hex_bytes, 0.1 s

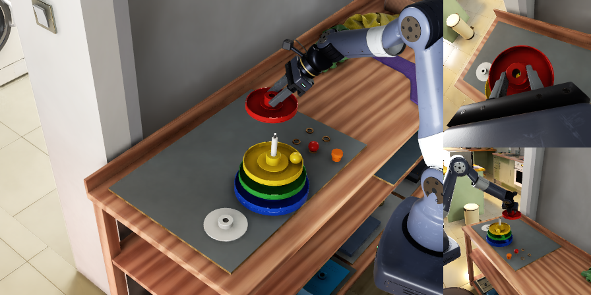R 142 1001 1391, -67 74 0, -1 -1 100, 41. Base. Camera 1280, 0 65 76, 100 0 0

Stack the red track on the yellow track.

8316E67CB85B7FE777AAA800800800
